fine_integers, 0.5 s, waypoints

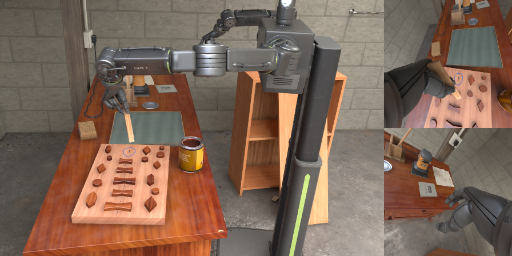R 346 -472 227, 0 0 -100, 90 -44 0, 50, tips 13 8 105, 20 70 105, 6 71 106, -9 34 55, -18 33 50. L 579 311 217, -45 -1 -89, -66 67 33, 0, tips 12 -29 104, 20 -41 105, 5 -43 105, -9 -36 47, -18 -35 43. Base. Camera 282 1426 720, 6 -90 -44, -100 -9 4
34627,-47203,22724,-26595,-16675,-62,4975,1278,817,10470,2019,7011,10519,552,7093,10555,-854,3380,5521,-1816,3257,4966,57903,31078,21678,10928,-24688,-2505,18,1188,-2922,10429,1993,-4052,10495,461,-4349,10481,-863,-3604,4722,-1833,-3545,4261,0,0,0

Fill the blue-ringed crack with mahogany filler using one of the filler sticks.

34370,-46925,22933,-26624,-16691,-80,4992,1273,841,10470,2017,6995,10518,551,7109,10558,-861,3381,5519,-1797,3267,4945,57660,31386,21745,10931,-24709,-2466,0,1641,-4620,9823,1864,-3551,10295,506,-3693,10182,-892,-3544,4709,-1800,-3546,4249,9,-7,-1
